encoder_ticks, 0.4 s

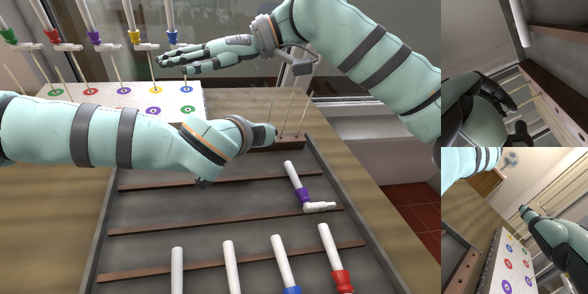R joints 102 56 -50 80 144 -73 -20, 632 -46 174, 4 38 -92, 10 92 38, 25, tips 46 87 63, 22 121 81, 3 129 86. L joints 119 35 -87 101 39 -48 24, 617 -146 89, 88 -12 -46, 13 99 0, 7, tips 15 -25 91, 15 -53 92, 5 -36 62. Torso joints 72. Base. Head -9 23. Camera 290 -15 375, 69 -14 -71, -14 -99 6
3207,2683,1479,2955,3689,1212,1819,25,46,87,63,22,121,81,3,129,86,3402,2447,1057,3198,2492,1500,2326,7,15,-25,91,15,-53,92,5,-36,62,72,0,0,2048,1950,2307

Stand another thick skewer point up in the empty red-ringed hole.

3206,2683,1479,2955,3689,1213,1818,25,47,87,63,22,121,82,3,128,87,3423,2397,1043,3150,2501,1546,2307,7,15,-25,91,15,-54,92,5,-37,62,73,0,0,2048,1950,2307
